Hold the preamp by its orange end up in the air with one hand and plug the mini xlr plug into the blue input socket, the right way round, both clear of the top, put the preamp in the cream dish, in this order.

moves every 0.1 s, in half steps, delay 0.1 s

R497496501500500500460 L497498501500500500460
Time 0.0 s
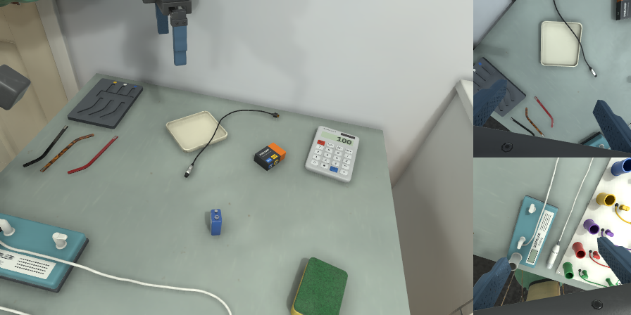C546 R436580306500600500538500407110e427509182 L476580398500600500538500408110e363572430

R510502507501498498460 L514514483494488506460e524482484
R529510520501496496460 L538540453485470514460e545462470
R559520533502494492460 L557558432479456521460e559448458
R583526543506492489475 L558564430476452522460e560446456
R598530548506490487500 L550568434474450521464e551464445
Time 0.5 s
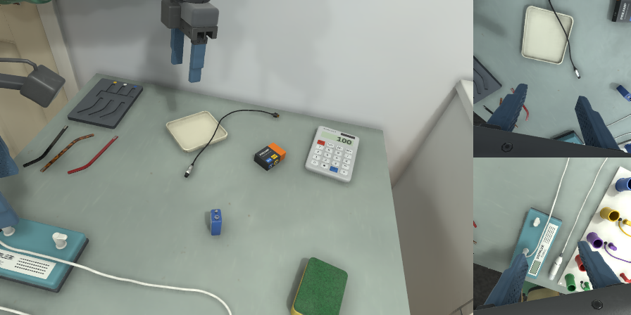C546 R445583311503600502541500409057e429510185 L485590388490599488558496419052e370567426

R602526549507490485500 L534566444475450519500e537492430
R603524551507490485500 L511572453475450519500e515520433
R608524551507490485500 L484582464475450519500
R609526553507490485500 L470584474477452520500
R609526553507490483500 L472578476478458516500
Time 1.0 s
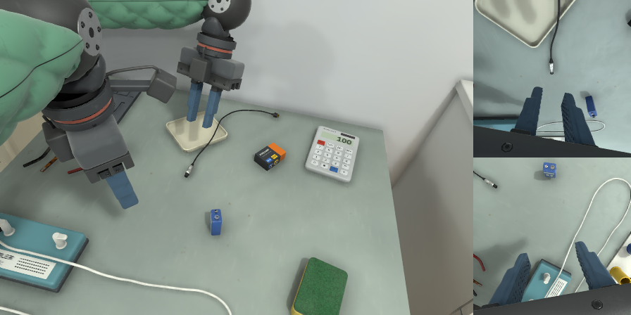C546 R473591324514599508549500413057e436514198 L490610376483590461588496453026e374569415

R607526553509490484500 L483558480484468512500
R607526554509490486500 L492540485489478509500
R605528560509490486500 L497516489494488505500
R599532567509490486500e527526588 L499502497
R594534574509490486500
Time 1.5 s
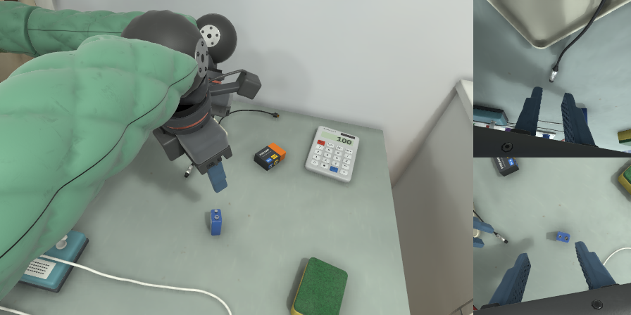C546 R501600339523596517557501418057e441520213 L488622371486584448596500474026e368579410

R587530578509490486500 L497496503500500500500
R581534584509490486500 L496496501
R575536587509490486500
R567540594511490487500
R557542598510492488500
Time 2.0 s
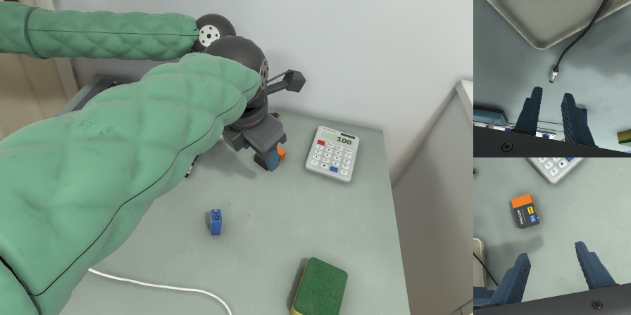C546 R522610361531591526564500423057e446526236 L488622371486584448596500474026e368580410

R547540597507492490500
R536536591507492490500
R525526573507494492500
R514514548504498493500
R507504525
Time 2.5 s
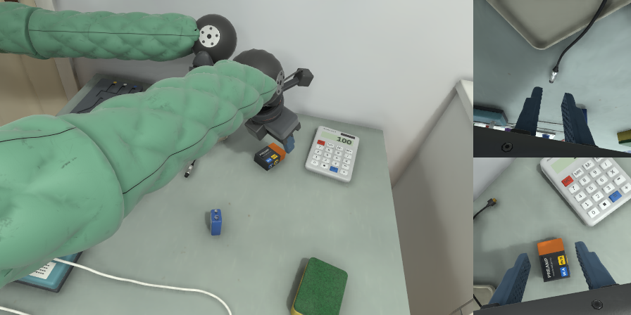C546 R533620383535587534569501428057e445535261 L488622372486584448596500474026e368580410

hold
hold
hold
hold
hold
R496496501 L496494501
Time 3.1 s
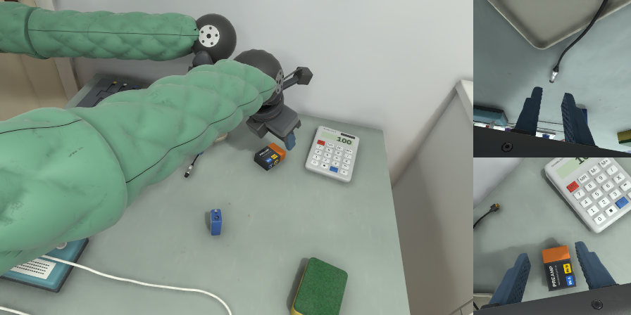C546 R534621385536587534569500428057e445536264 L488622372486584448596500474026e368580410

L496492501
hold
R497496501
hold
R497498501 L497498501
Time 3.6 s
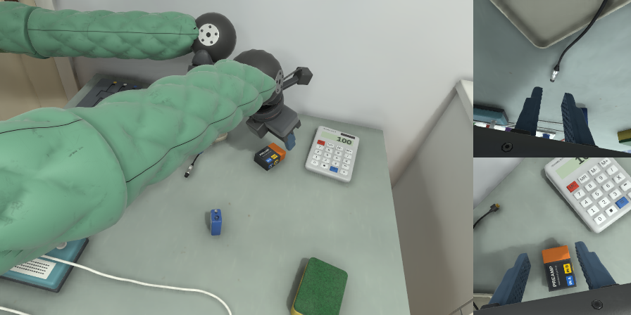C546 R534621385536587534569500428057e445536264 L488621372486584448596500474026e368580410

R497504501500498500500 L496506499
R497514501 L495516494
R499526502 L493528489500502500500
R501534503 L493536487
R501530503 L495534490
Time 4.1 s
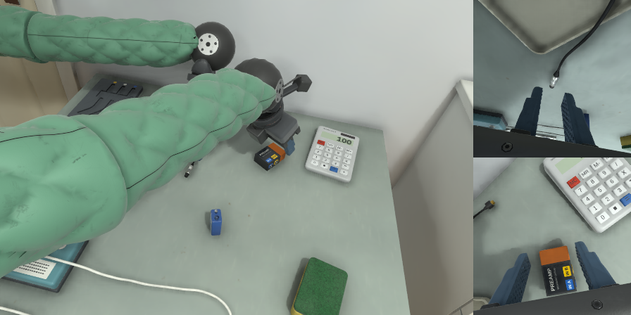C546 R534626385536587535570500428057e444538266 L487626370485584448596500473026e368580409

R500524500 L495528494
R497518501 L496518499
R496512501 L497512501
R496504501 L497504501
hold
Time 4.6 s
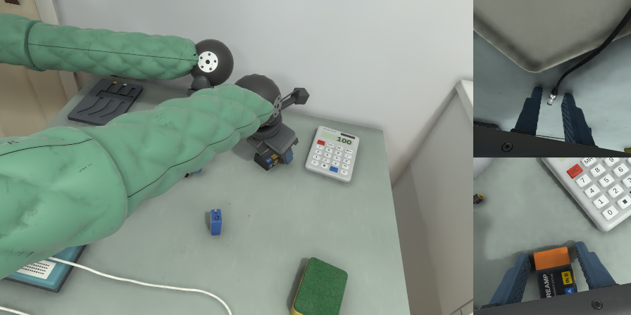C546 R535632385536587535570500428057e442542269 L487633369485584448596500473025e368582407

L497500501500502500500
R497496501500500500460 L497500501500502500474
R497496501500500500460
R496496501500500500460
R496496501501500498460
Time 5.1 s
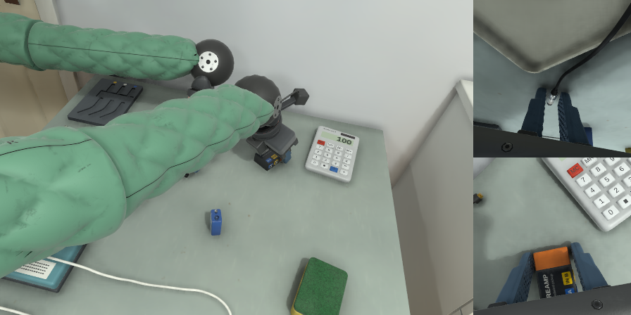C546 R535632385535587535570501428039e442542270 L487633369484584448596500472009e368581406

R496496499501500498490
R498496499500500500490
R497496501498500499490
hold
hold
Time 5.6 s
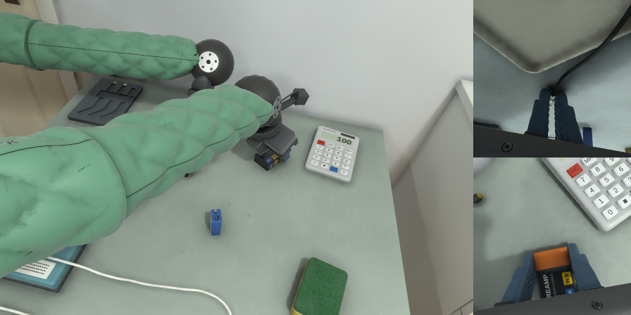C546 R535632385536587535570500428039e442542270 L487633369484584448596500472009e368581406

hold
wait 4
R494492500
hold
hold
hold
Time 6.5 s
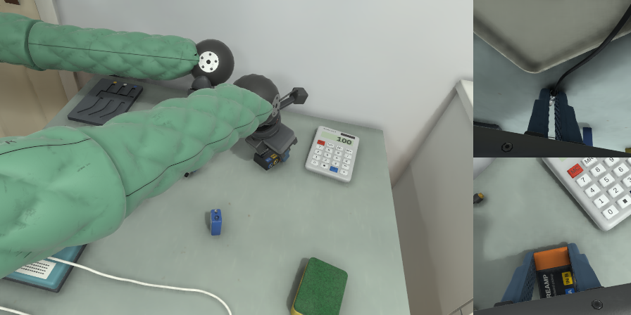C546 R534632385536587535570500428039e442542269 L487633369484584448596500472008e368581406

R496482501 L496488501
R496466501 L496472501
R497440497499502502500 L497440501501498498500
R497420491499508504500 L497420501502498494500e507480517
R500418475498526508500 L496420507510492482500
R498438460493542515500 L492438512518486470500
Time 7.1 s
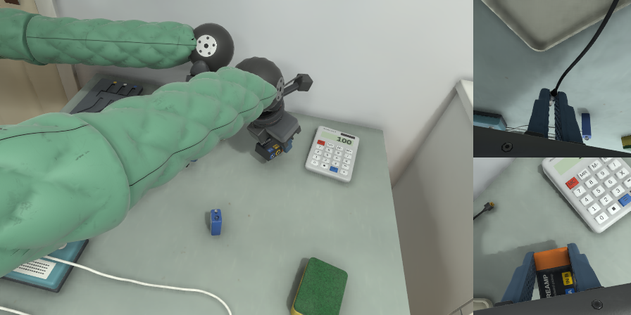C546 R535622384536587534568500426039e445536265 L487623369487585449596499473009e367581410

R499456449492554518500 L493452515520482462500
R498470447491556520500 L496464513521482460500
R494480452490554518500 L499470510521482460500
R492480453490556518500 L500472506523482461500
R486484458490556518500 L503470505523482461500
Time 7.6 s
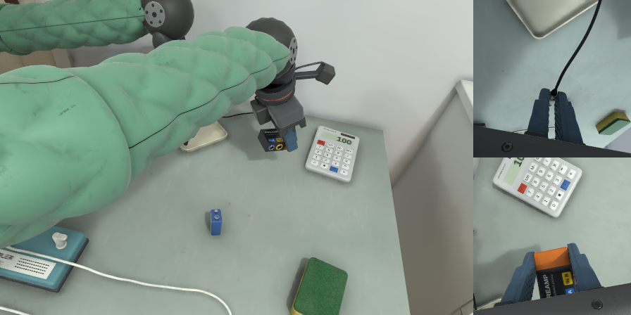C546 R535611371532594510525502403039e447528263 L486611372525592468594470485009e352590421

R484484457491556520500 L505472504523480461500
R478484462491556520500 L507472504523480461500
R478484464492556518500 L508470500523482461500
R477488468490556518500 L509470499523482459500e484514497
R474488469491554520500 L511470499523482459500
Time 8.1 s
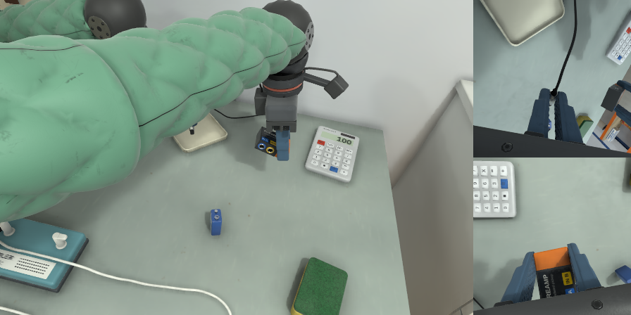C546 R531608362518598492479496402039e447526265 L488604373555583492583444491009e345595423

R471490472491556520500 L511470497523482459500
R471490472492554518500 L512468495523482461500
R469490473490554518500 L511470493523480461500e496518472
R466492475490556518500 L513470492523480459500e499516468
R464494480492554518500 L516468488523482459500e504514461
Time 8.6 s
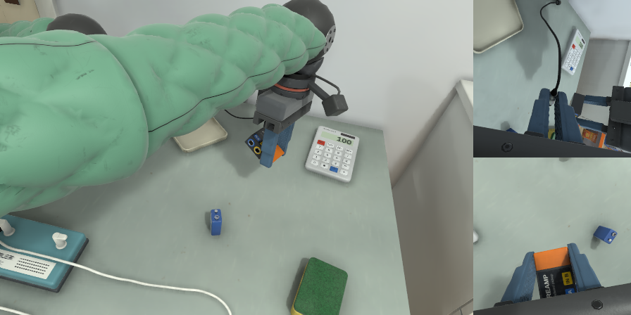C546 R525606354493598481437481425039e447527268 L492597372579558518560421488009e341600419

R461496484492556518500 L517470486523482459500e506514454
R458498487491556520500 L517472485523480461500e512512449
R455502490492554518500 L521472481523482461500e519506447
R458500493493550517500 L519474479522482463500e524500451
R464500495493542515500 L516478482518486468500
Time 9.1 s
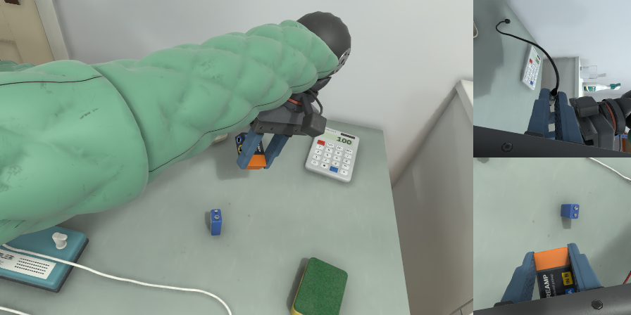C546 R515606349468593483413464465039e446531267 L497590368589522541533408478009e342604409

R471500499496530511500 L510482488514490477500
R480498502498520508500 L504486493509494486500
R489496501 L501490498504496493500
hold
hold
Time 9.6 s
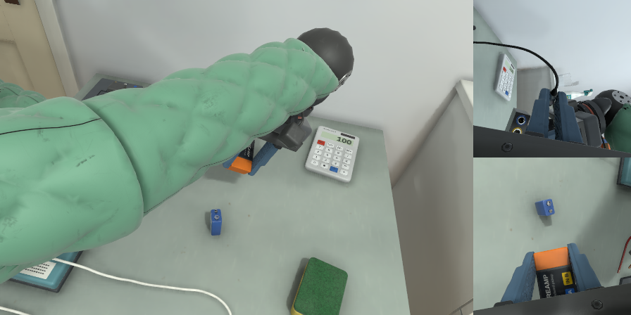C546 R510607349457589489411456489039e445534265 L500587365587501549519407469009e345604403

hold
hold
hold
hold
L496496501
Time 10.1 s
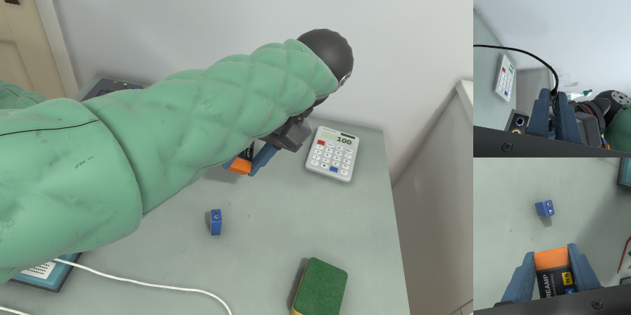C546 R510607348457590489411456488039e445534264 L501587365587501550519407469009e345604402

hold
hold
hold
hold
hold
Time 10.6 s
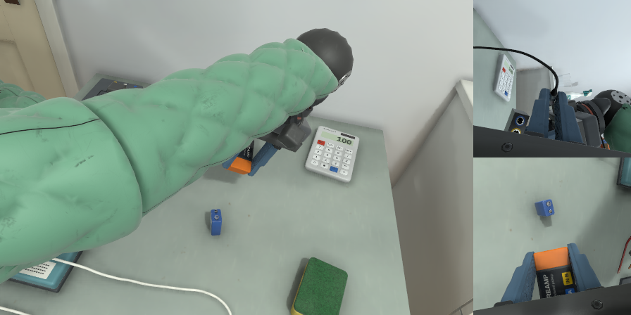C546 R510607349457590489411456488039e445534265 L500587365587501550519407469009e345604402

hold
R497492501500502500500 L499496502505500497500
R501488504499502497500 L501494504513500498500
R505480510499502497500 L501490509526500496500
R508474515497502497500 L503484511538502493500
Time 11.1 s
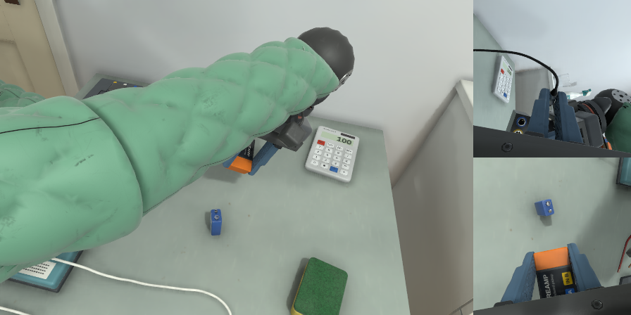C546 R510606349457590489411456489039e445534265 L501587365587498550518408465009e346603403

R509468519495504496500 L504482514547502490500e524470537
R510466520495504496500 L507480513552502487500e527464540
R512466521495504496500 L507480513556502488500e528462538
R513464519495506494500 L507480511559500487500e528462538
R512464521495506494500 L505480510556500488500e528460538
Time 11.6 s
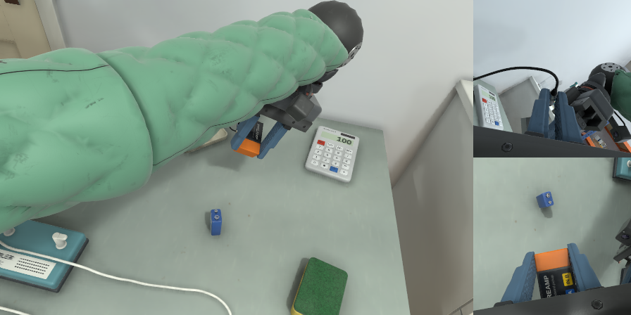C546 R513600353459590487409458494039e446529271 L503583368586471542511430430009e349597414

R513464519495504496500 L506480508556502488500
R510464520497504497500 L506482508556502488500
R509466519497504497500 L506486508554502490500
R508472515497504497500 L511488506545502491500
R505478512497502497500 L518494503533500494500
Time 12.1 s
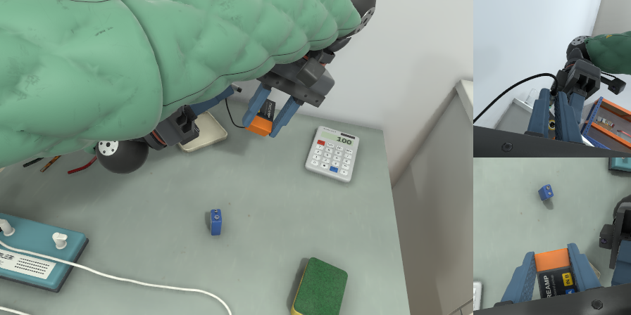C546 R517592358462591486408461499039e446524278 L505580370582447521506472404009e353587425

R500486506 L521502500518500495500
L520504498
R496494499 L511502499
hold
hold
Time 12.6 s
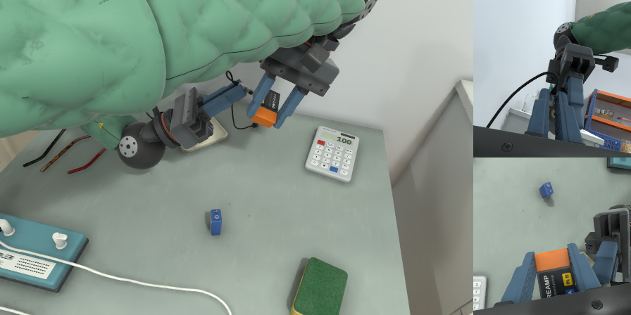C546 R519589360463592485407462501039e446522281 L510580370581442511505487401009e358583425

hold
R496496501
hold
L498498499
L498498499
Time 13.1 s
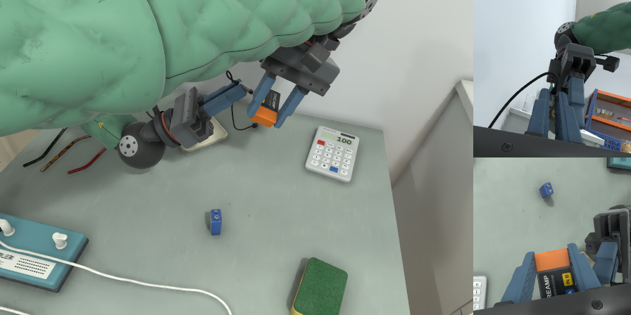C546 R519589360463592485407462501039e446522281 L510580370581442512505487401009e358583425

hold
hold
L496496501
hold
R496494501502502501500 L497492501501500498500
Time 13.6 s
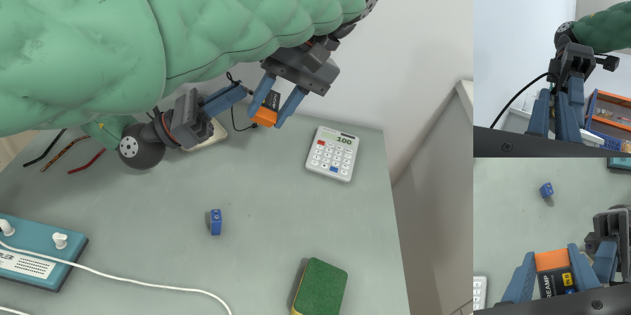C546 R519589360463592485407462501039e446522281 L510581370581442512505487401009e358583425

R497488501504502501500 L499486502504502493500
R499482502508504502500 L503478503508502488500
R503474503511504504500 L507470504512502483500
R503474503511504504500 L507468504512502483500
R501478504509504505500 L504476501509502486500
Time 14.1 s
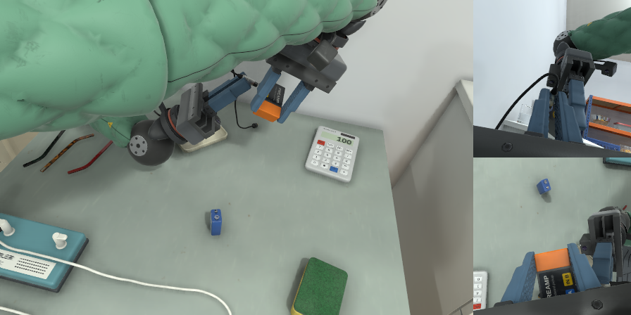C546 R520585360460591491408460501039e446521280 L511576371575434506503493400009e361580425

R497486503 L501482503505500491500
R496490501502502501500
R494494500
L496496501
hold
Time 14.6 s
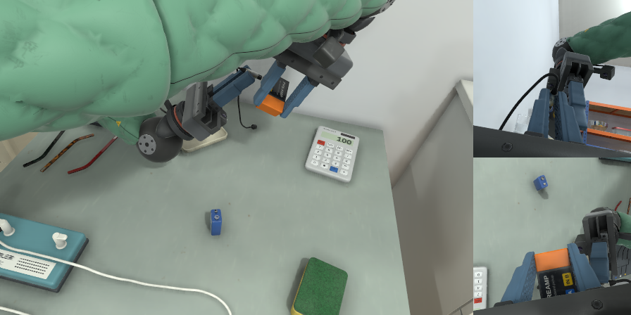C546 R520583361459591495409459501039e447521279 L512574371571430504502497400009e363577424

hold
hold
L497496503
hold
hold
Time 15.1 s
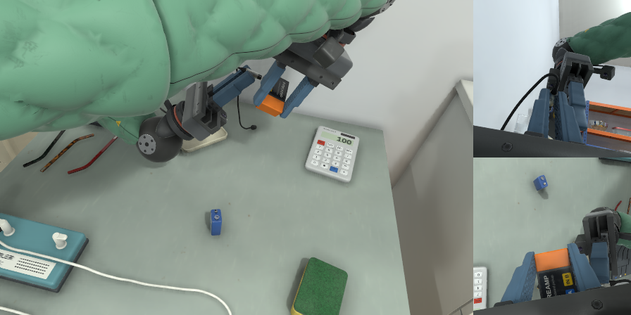C546 R521584361459591495409459501039e447521280 L512574371572430504502496400009e363577424

hold
L498498499499500497500
L502500501
L503500499
L504500501
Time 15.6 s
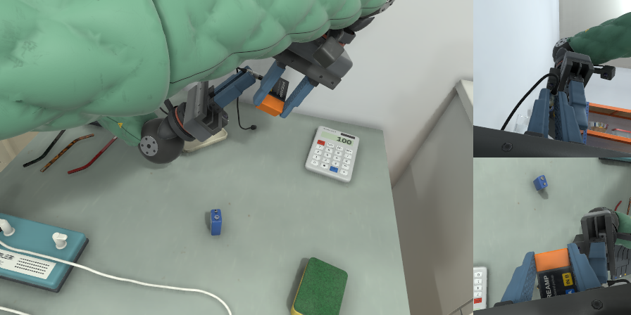C546 R521583361459591495409459501039e447521280 L513574371571429504502496400009e364577423

L502500501
L502498501
hold
L500498500
L500498500
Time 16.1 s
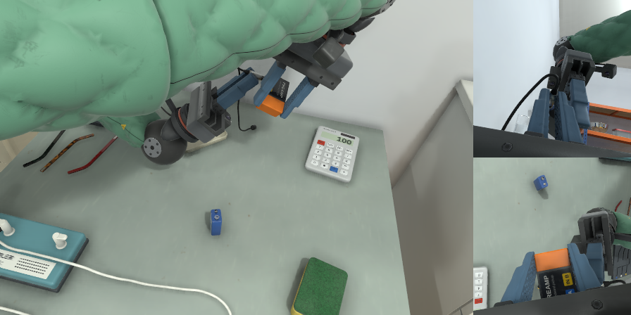C546 R521584361459591495409459502039e447521280 L514575371571429504502496400009e365577422

hold
hold
L502498501
L504500501
L506500500
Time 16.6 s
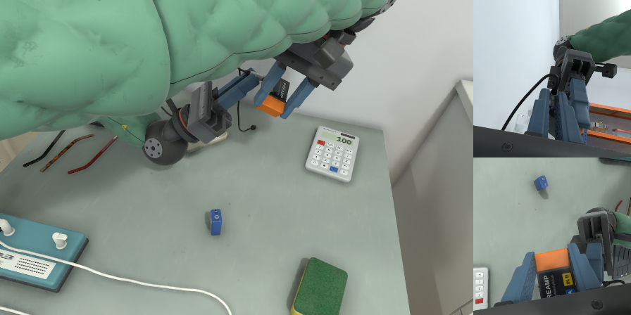C546 R521584361459591495409459502039e447521280 L514575371570429504502496400009e365577421

L510502501499502502500
L512502502
L512504502
L512504502
L512504502
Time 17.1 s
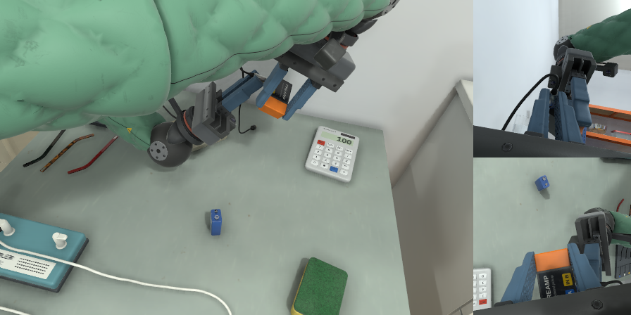C546 R522584360459591495409459504039e446521280 L516576371569428504501495400009e367576419

hold
hold
hold
L510502501
L515504500
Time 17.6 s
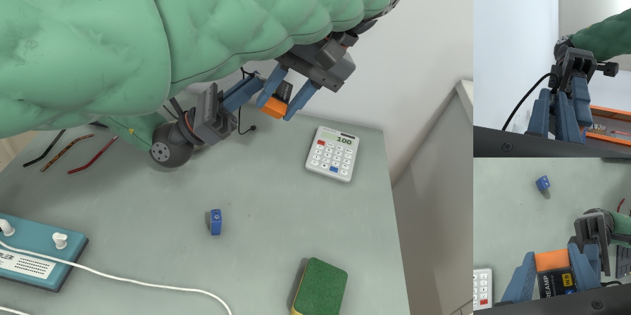C546 R522584360459591495409460504039e446521280 L516576371569428504501495400009e367576418

hold
L510502501500500506500
hold
hold
L502498501
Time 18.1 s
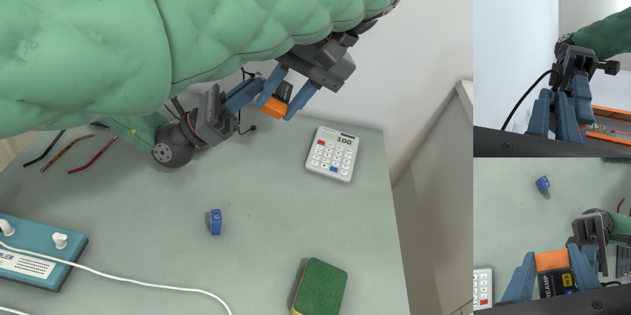C546 R522584360459591495409460504039e446521280 L517576371569428504501495400009e368576418

L500496500
L496494501
L492494500501498503500
L490492499
L490492499
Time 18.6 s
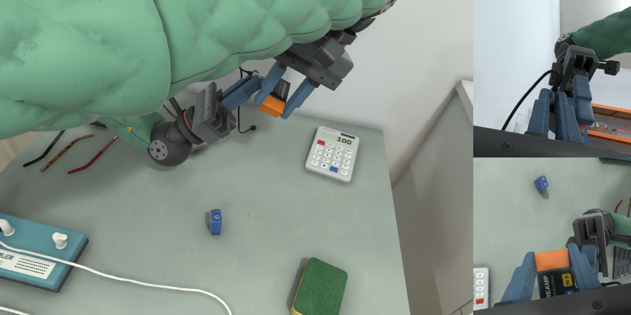C546 R521584361459591495409459502039e447521280 L516576371570429505502496400009e367576419

L492494500
hold
hold
L496496499501500498510
L496496499501500498506
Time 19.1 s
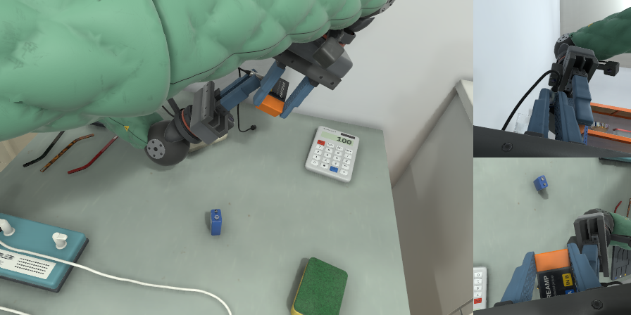C546 R520584361459591495409459501039e447521279 L515576371571429505502496400009e366577420

hold
hold
L495494503500502500500
L491488503
L486484506497504501500
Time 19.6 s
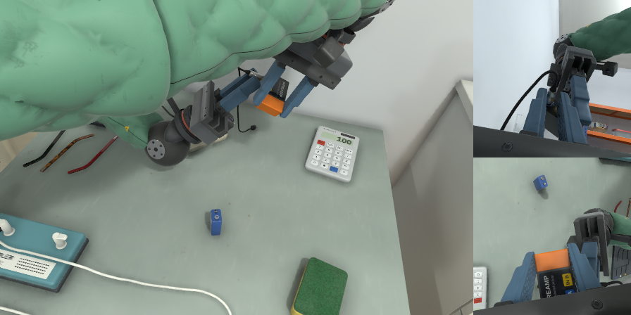C546 R521584361459591495409459501039e447521280 L515575371570429504501496400015e366576421

L484482503497506501500
L486484504498504499500
hold
hold
L496496501498502499485
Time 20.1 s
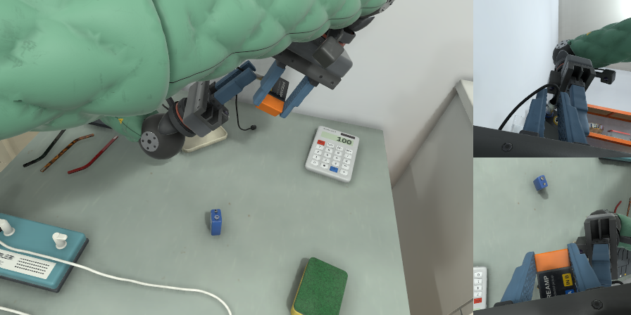C546 R521583361459591495409459501039e447521279 L513573372571429503499495400015e364576424

L496496501
L496496501500500500500
hold
hold
hold
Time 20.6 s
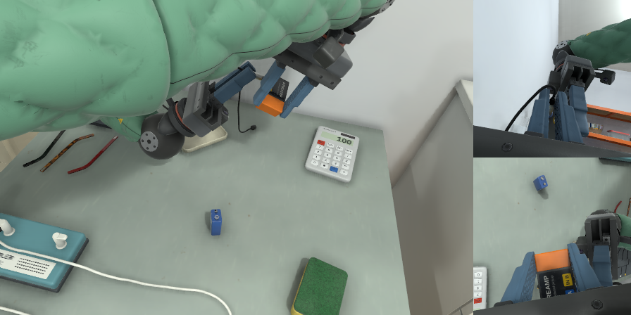C546 R520583361459591495409459501039e447521279 L513573372571429503498494400009e364576425

hold
hold
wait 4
L498494499499500504500
L501496498500500508500
L504496499499500510500
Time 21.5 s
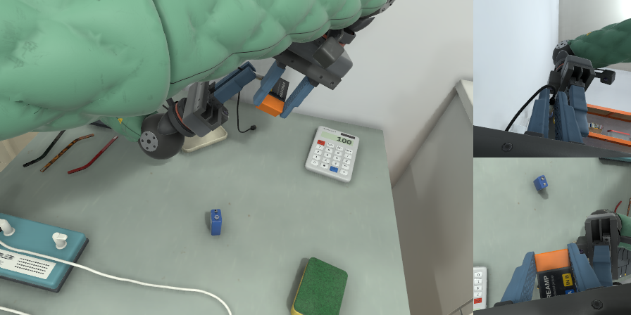C546 R521583361459591495409459501039e447521279 L513572372571430503499494400009e364576425

L506500500498502508500
L510502501498502506500
L513502500498504506500
R491494503502496501500 L513502500
L513502500499504504500
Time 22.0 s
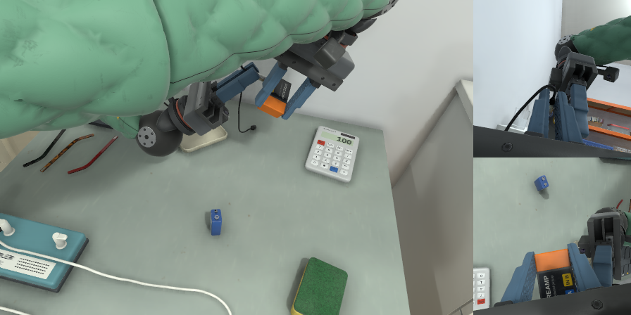C546 R521584361459591495409459503039e447521280 L515573372575434503498492400009e363576426

hold
hold
hold
L499498502502498501500
L493496502503496499500e513494485
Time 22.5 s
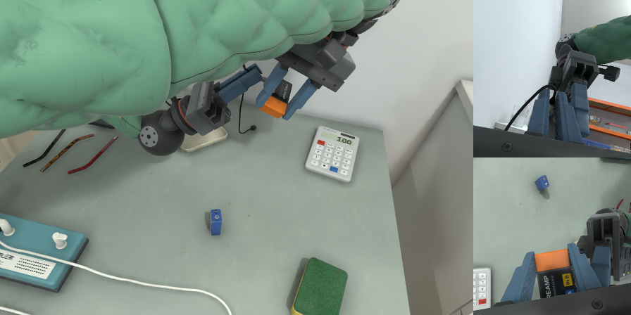C546 R522584360459591495409459504039e446521280 L515573372576435503496492400009e364576425

L489494501503494499500
L487492500503494497500
hold
L494494500
hold
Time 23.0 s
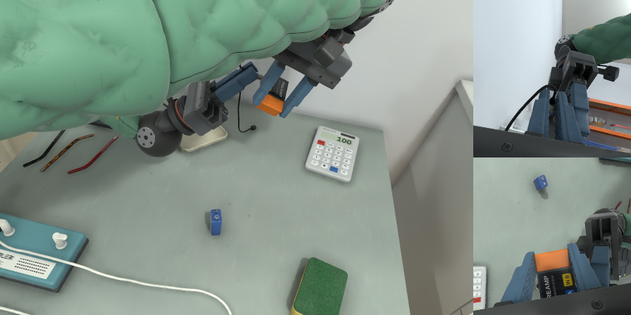C546 R520583361459591495409459500039e447521279 L514573372575433504500494400009e363576426

hold
L496496501500500500513
L498496499
hold
L496498501
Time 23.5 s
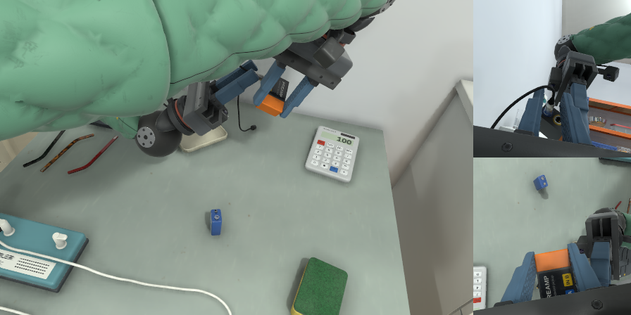C546 R521583361459591495409459501039e447521280 L514573372575434504500494400021e363576426

L490508499
L482518492497500501500
R493498502501494498500 L474524469495498509500
R492498506499486497500 L472520443490496520500
R492500512497474495500 L477502413481496534500
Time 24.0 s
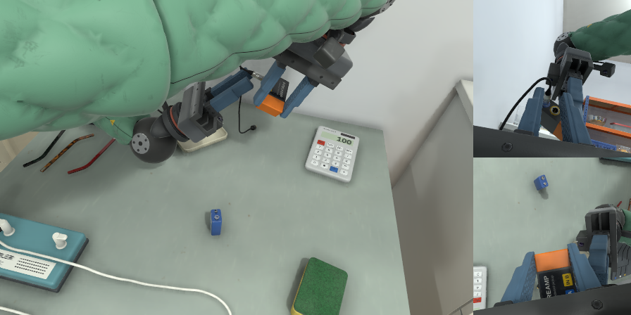C546 R521584361459591495409459499039e447521279 L511576369576436506501492400022e361579425

R492502518495462490500 L482484396478494543500e489544442
R490504524494446486500 L481482387478494543500e498540426
R490506531495434484500 L476492381479494541500e502538415
R493508536493426483500 L470506382480496538500e502536406
R495508536493426481500 L468512387483496534500e504530407
